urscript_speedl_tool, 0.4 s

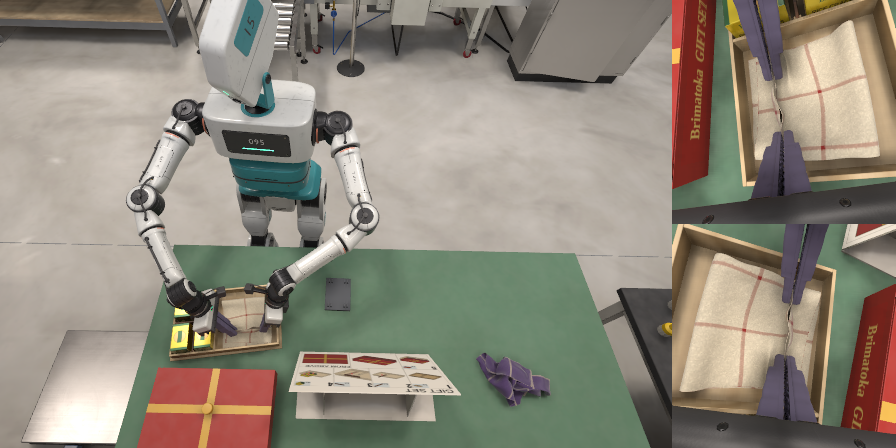R -317 1186 329, 36 92 -15, 12 -21 -97, 3. L -215 1188 343, -32 92 -23, -11 21 97, 3. Base. Camera 2017, 2 84 53, 100 -2 0

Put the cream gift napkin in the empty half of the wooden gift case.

speedl(in_tool([-0.002, 0.002, 0.002, -0.01, 0.00, 0.00]), a=5) # right
rq_move(220) # right
speedl(in_tool([0.000, -0.003, 0.002, 0.00, 0.00, 0.00]), a=5) # left
rq_move(232) # left
set_base([0.000, 0.000, 0.000])
